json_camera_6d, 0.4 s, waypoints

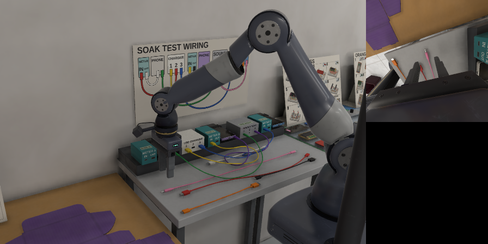R -51 149 1063, -1 94 35, -51 -31 80, 40. Base. Camera 591, 1 -94 -35
{"arm": {"position": [-0.051, 0.149, 1.063], "rotation": [-0.858, 0.174, -0.483, -0.513, -0.308, 0.801], "gripper": 0.040}, "base": [0.000, 0.000, 0.000]}

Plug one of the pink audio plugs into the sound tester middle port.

{"arm": {"position": [-0.046, 0.208, 1.088], "rotation": [-0.858, 0.176, -0.483, -0.514, -0.307, 0.801], "gripper": 0.016}, "base": [0.000, 0.000, 0.000]}
